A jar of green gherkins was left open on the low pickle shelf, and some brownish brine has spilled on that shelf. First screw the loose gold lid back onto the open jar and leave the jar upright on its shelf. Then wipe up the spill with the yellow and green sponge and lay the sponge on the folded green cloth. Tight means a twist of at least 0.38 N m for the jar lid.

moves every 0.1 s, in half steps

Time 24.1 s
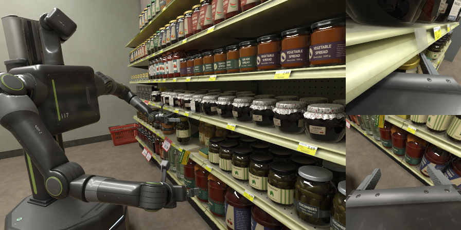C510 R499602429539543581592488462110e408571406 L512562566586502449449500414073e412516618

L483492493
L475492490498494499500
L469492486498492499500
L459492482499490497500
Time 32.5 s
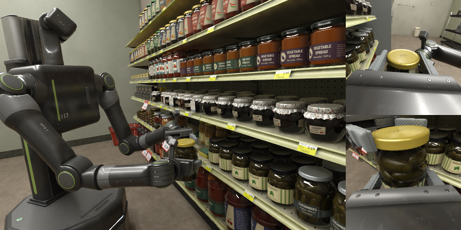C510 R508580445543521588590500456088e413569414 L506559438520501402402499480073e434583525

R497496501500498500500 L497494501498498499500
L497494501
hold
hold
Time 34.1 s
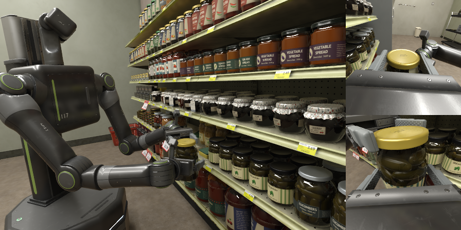C510 R508580446543521588590500457110e413569414 L507559439522501402402499478073e434583526

L512492532498488499500
L515492545498486499500
L514490553497484498500
L505490564497482498500
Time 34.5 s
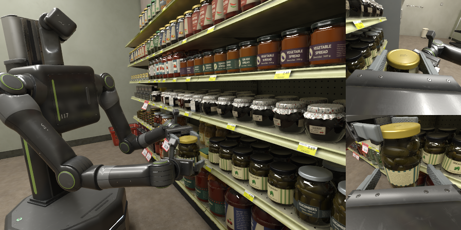C510 R508580446543521588590500457110e413569414 L510559449532500405405500468073e432584534

L493488570498480499500
L479488576498482499500
L468488578498484499500
L458488578498486499500
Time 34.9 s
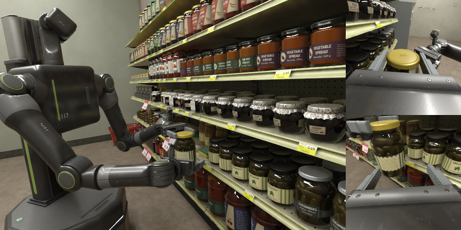C510 R508580446543521588590500457110e413569414 L506558465544500410410500456073e423584549

L448484579498486499500
L445484579498486499500
L444486581497486498500
L444486581497486498500
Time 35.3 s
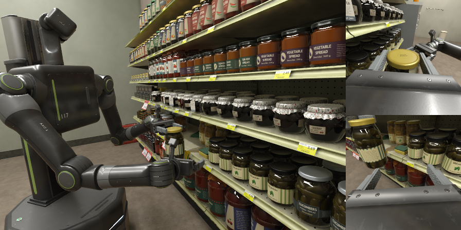C510 R508580446543521588590500457110e413569414 L495556483554500416416500446073e408580569

L446486579498486499500
L450488580498486499500
L453490582498484499500
L462492583499482497500
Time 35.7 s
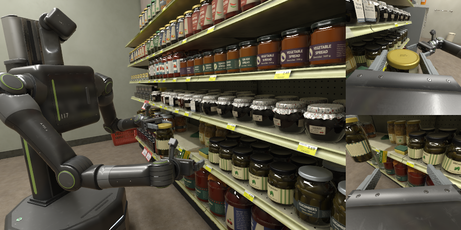C510 R508580446543521588590500457110e413569413 L484555501562500422422499438073e394564591

L474494584499480497500
L487498586498476499500
L497500588498474499500
L505504591499472497500
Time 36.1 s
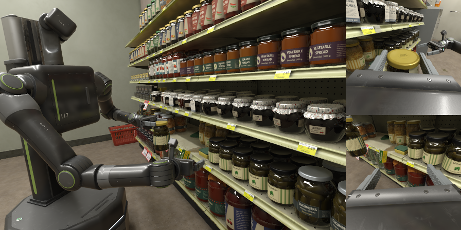C510 R508580446543521588590500457110e413569413 L481555520575500433433499425073e388543607

L512506591499470497500
L516506593499470497500
L519506593501470498500
L521506590501470498500
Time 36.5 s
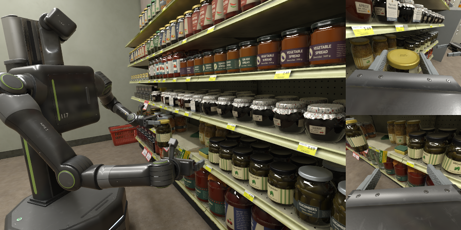C510 R508580446543521588590500457110e413569413 L484558540587500451451499413073e388528614

L525506583499474497500
R498498499 L532506573499480497500
L540504562501484498500
L550502551
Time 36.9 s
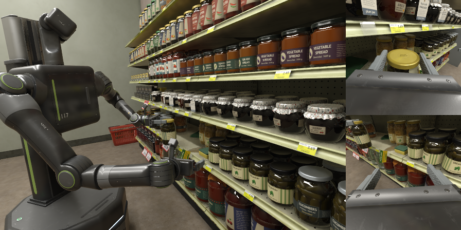C510 R508580446543521588590500457110e413569413 L491560556594501465465499406073e394521617

L555500543
L560498536
L558498528499500497500
L552498524499502497500
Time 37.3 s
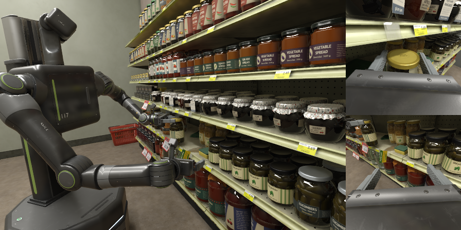C510 R508580446543521588590500456110e413569413 L504562564594501466466499406073e404519618

L542500520
L531502514501502498500
L520504509
L509504504499500497500
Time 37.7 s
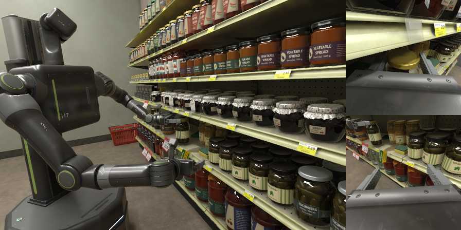C510 R508580446543521588590500457110e413569413 L512564567593501464464499407073e407523617

L502500501
L497500501
L497498498
hold
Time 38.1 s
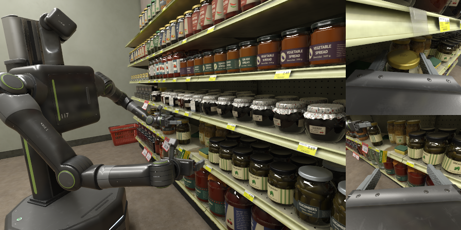C510 R508580446543521588590500457110e413569413 L512566568593500464464499407073e406526616

L498494499
hold
hold
L498496499
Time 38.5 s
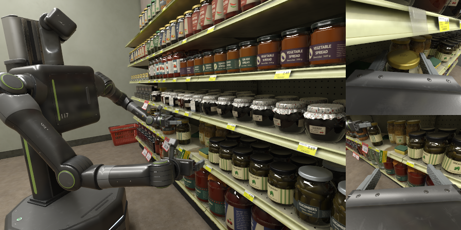C510 R508580446543521588590500457110e413569413 L512566568593500464464499407073e406526616

L498500499501500498525
hold
L499500502
hold
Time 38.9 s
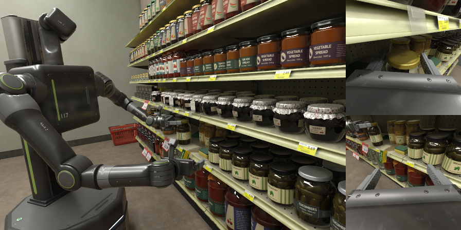C510 R508580446543521588590500457110e413569413 L512566567593500464464500407087e406527616

hold
hold
L497498501
L491498503
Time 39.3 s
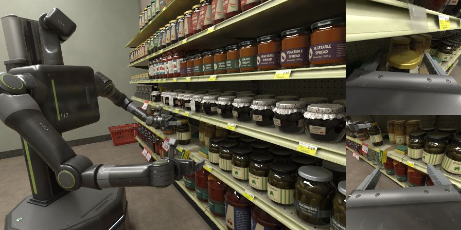C510 R508580446543521588590500457110e413569413 L512566568593499464464500407098e406528616

L482496505
L470496508
L459496513
L454496517
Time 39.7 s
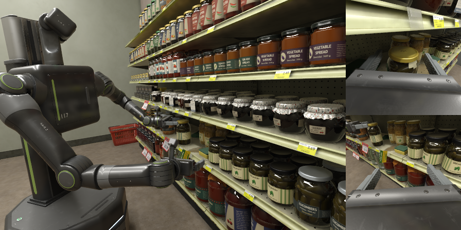C510 R508580446543521588590500457110e413569413 L506566570593500464464500407098e403523617

L455494515
L466496511
L478496507
hold
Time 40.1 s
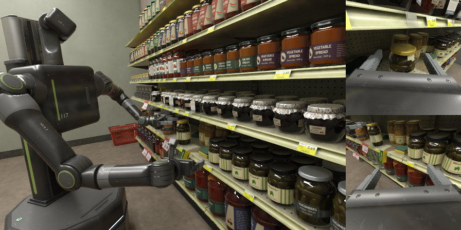C510 R508580446543521588590500457110e413569413 L499566573593500464464500407098e400517619

L497498501
hold
hold
L497498493501498503500
